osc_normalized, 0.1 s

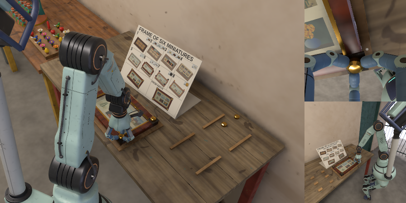R 287 20 39, 0 1 -100, -96 -29 0, 21, tips 0 -19 132, 16 9 132, -17 8 132. Base. Camera -453 -441 1075, 67 29 -69, 41 -91 1

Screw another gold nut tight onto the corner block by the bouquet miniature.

[0.000, 0.000, 0.000, -0.006, -0.003, 0.251, 0.67, 0.000, -0.013, 0.003, 0.016, 0.008, 0.004, -0.014, 0.009, 0.004, 0.000, 0.000, 0.000]
